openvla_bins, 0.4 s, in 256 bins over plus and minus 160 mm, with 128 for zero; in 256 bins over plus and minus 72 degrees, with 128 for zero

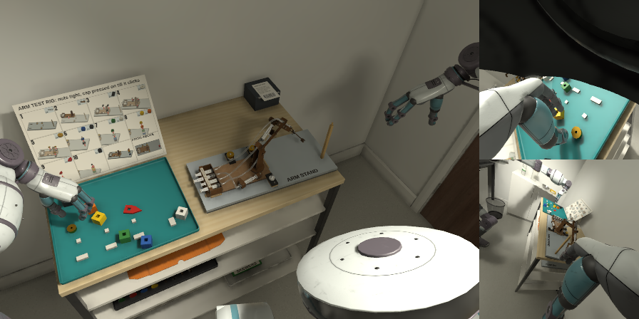R 576 -131 1209, -4 66 75, -100 -2 -4, 119, tips 21 -14 152, 30 130 154, 6 130 155. L -503 159 1083, -3 66 75, -100 2 -6, 39, tips 21 -28 153, 33 -88 154, 9 -88 154. Base. Camera 1015, 4 -67 -75

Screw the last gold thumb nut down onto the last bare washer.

128 128 128 128 128 128 255 128 128 128 128 128 128 128 128 128 120 136 124 128 128 128 85 128 128 128 128 128 128 128 128 128 128 128 128
